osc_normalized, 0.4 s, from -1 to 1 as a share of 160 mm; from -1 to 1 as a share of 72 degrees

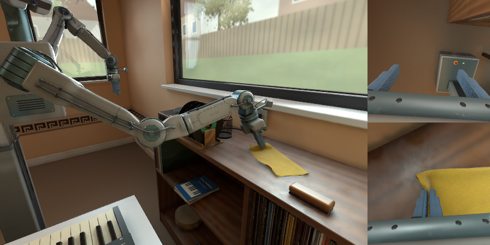R 802 -537 29, 38 -21 -90, -39 -92 5, 4. L 451 379 181, 0 0 -100, 0 -100 0, 110. Camera 165 -982 355, 49 82 -30, 85 -53 -3

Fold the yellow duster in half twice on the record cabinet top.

[-0.113, -0.266, 0.244, 0.146, -0.062, -0.002, 0.95, -0.002, 0.000, 0.001, 0.000, 0.000, 0.000, -1.00]
